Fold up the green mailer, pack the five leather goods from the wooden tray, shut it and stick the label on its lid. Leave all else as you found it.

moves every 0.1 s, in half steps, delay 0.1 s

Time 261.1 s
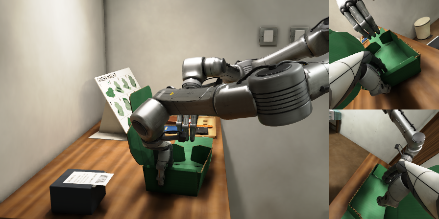C512 R520580526498600493473493404049t513518634i525585635m507582635r489583631e583544619 L498604495499600501479500402039t514477634i525423635m507420635r488423631e553528417

Rt500502500i500495500m500496500r500497500
Rt500502500i500496500
Rt500503500
Rt500506500i500497500m500498500
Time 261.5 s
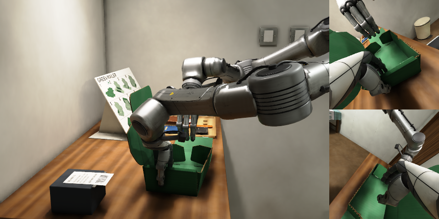C512 R520580526498600493473493404039t514522634i525578635m507578635r489579631e583544619 L498604495499600501479500402039t514477634i525423635m507420635r488423631e553528417

Rt500499500i501500500m499500500
Rt500500501i500501500m500501500
Rt500499500i500501500m500501500
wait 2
R500498496
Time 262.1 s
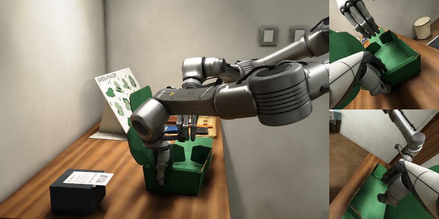C512 R520580526498600493473493404037t514524634i525578635m506578635r489579631e583544619 L498604495499600501479500402039t514477634i525423635m507420635r488423631e553528417

R498500464503500499500
R498500427505500499500
R497500406505500499500 Lt501492499r500502499
R496498403504500500500 Lt501491499i500504500m500503500
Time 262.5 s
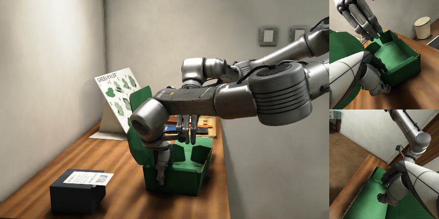C512 R520580516499600495473495404037t514524634i525578635m506578635r489579631e579544613 L498604495499600501479500402039t514477634i525423635m507420635r488423631e553528417

R497502406504500500500
R499506409505500499500
R499518433504500500500 Lt501491498m500503499r500501500
R498530460 Lt501493498i499503499
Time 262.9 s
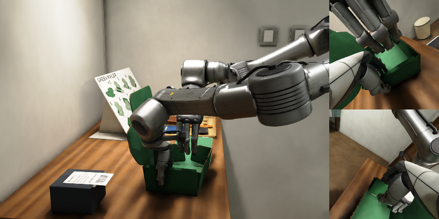C512 R519582496501600500474500404037t514524634i525578635m506578635r489579631e571544595 L497604495499600501479500402038t514476634i525423635m507420636r488423631e553528417

R500522484 Lt500495499m500502499
R501508498 Lt500494499m500503499
Lt501490499i500505500m500504500
Lt501485497i499507499m500505499
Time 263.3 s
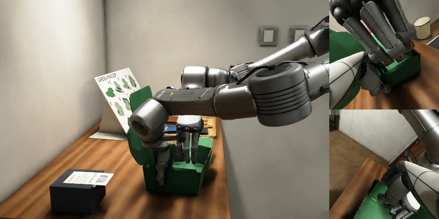C512 R518586493500600500473500404037t514524634i525578635m506578635r489579631e571545590 L497604495499600501479500402039t514476634i525422635m507420635r488423631e553528417

R502500501 Lt501484497i499508499r500502500
R498506499500504500500 Lt501487497i499507499
R492514498500508500500 Lt501490498i500506499
R492518498 Lt500492498i500505499m499504499
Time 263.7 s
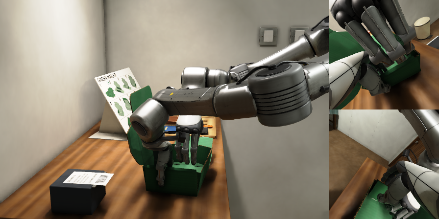C512 R518587492500600500472500404037t514524634i525578635m506578635r489579631e571546590 L497604495499600501479500402037t514475634i525423635m507420635r488423631e553528417

R497516501 Lt500493499i500504500
R501512503 Lt500493499m499503500
R501512503 Lt500491499
R501512503 Lt500492499i499504499
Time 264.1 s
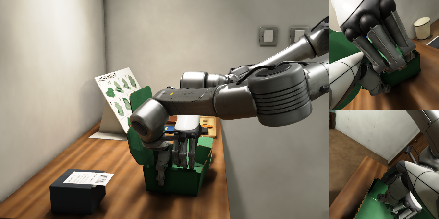C512 R517590492500600500470500405037t514524634i525577635m506577635r489579631e572547589 L498604495499600501479500402038t514476634i525423636m506421635r488423631e553528417

R501514503 Lt500494499i499503499m500502499r500501500
R502516504 Lt500496499i500502499
R502518504 Lm500501500
Rm500502502 Lt500494499i500503500m500502500
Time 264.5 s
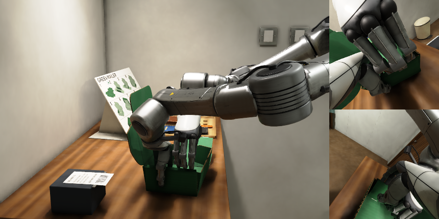C512 R517590492499600499470498405036t514524634i525577635m506576634r489579631e572548589 L498604495499600501479500402038t514476634i525422635m506420635r488423631e553528417

Lt501489498i499505499m500503499
Ri500502501 Lt501485497i499507499m500505499r500502500
Rm501503503 Lt501486497
Rm501504503 Lt501488497m500504499
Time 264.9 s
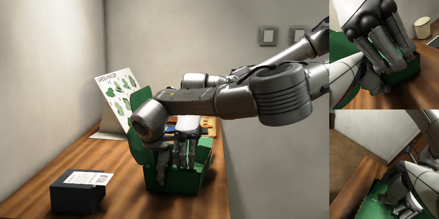C512 R517590492499600498470498405036t514524634i525577635m506576634r489579631e572548589 L498604495499600500479500402037t514475634i525423635m506421635r488423631e553528417

Ri501502501m501504504 Lt500491498i500505499m500503499
R503516506m500505504 Lt500497500i500502500m500501500r500501500
Lt500500501i500499500m500499500r500499500
R504518509i500501500m500505504 L502504497t500501500
Rm500505504 L500506493498502499500i500499500m500499500r500499500
R502518508m500505504 L498506492t500501499i500499500m500499500r500499500
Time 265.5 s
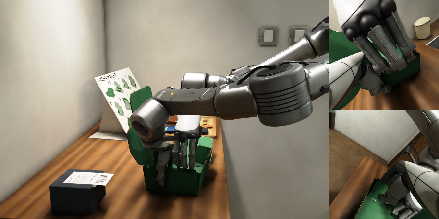C512 R517590492498600498470498405037t514524634i525579636m506577634r489579631e572548589 L498604495499600500479500402040t514477634i525421635m506420635r488422631e553528417

Ri500499499 L498506492t500503500i500498500m500497500r500497500
L498508492t499507500i500494500m500493500r500492500
Ri500498499 L498508492498502499500t498510500i500490500m500489500r500488500
Rm501505504 L498508492t498511500i499487500m500486500r501486500
